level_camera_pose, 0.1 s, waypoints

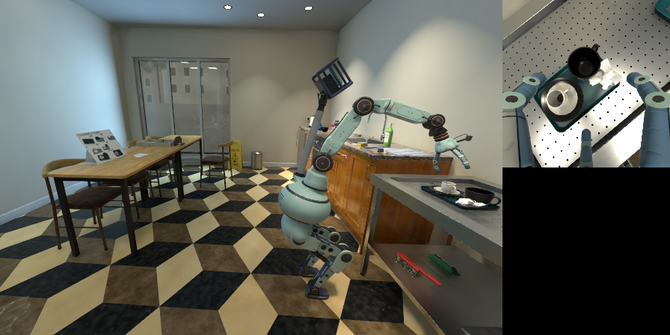R 1060 260 1042, 44 85 -29, -87 33 -37, 132, tips 0 -74 147, 64 37 147, -64 37 147. Base. Camera 493, 1 27 96, 100 -2 0
R765565510544585471413533463132t500500500i500500500m500500500 B500500500

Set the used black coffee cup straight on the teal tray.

done
